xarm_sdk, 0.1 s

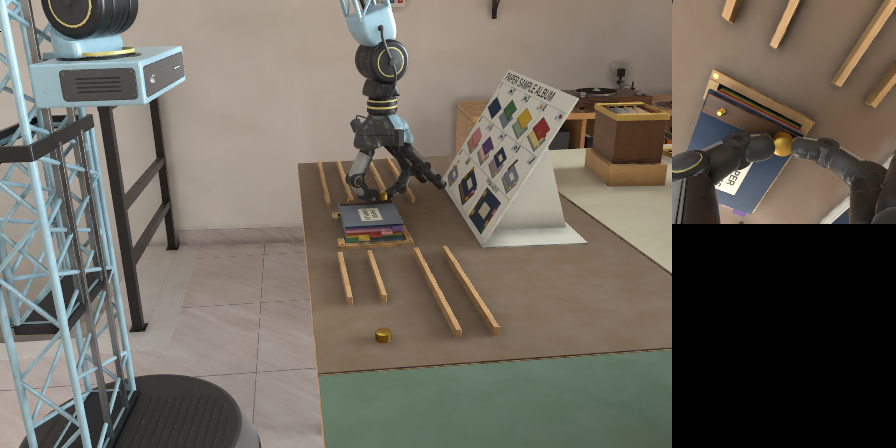R 617 -50 42, 0 1 -100, 87 50 1, 15, tips 0 -21 157, 30 127 155, 0 17 159, -30 127 155. Camera 526 -1330 448, -1 94 -34, 100 -1 -3
arm.set_servo_cartesian([617.1, -50.4, 42.3, 179.7, -0.2, 119.9])
arm.set_gripper_position(81)
arm.move_thumb(0.0, -21.2, 157.1)
arm.move_index(30.3, 126.6, 155.3)
arm.move_middle(0.0, 16.7, 159.0)
arm.move_ring(-30.3, 126.7, 155.1)

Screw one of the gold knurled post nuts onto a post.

arm.set_servo_cartesian([616.6, -52.1, 41.1, 179.9, 0.2, 89.9])
arm.set_gripper_position(1)
arm.move_thumb(0.0, -5.4, 148.8)
arm.move_index(30.3, 126.6, 155.4)
arm.move_middle(0.0, -9.1, 142.8)
arm.move_ring(-30.3, 126.7, 155.3)
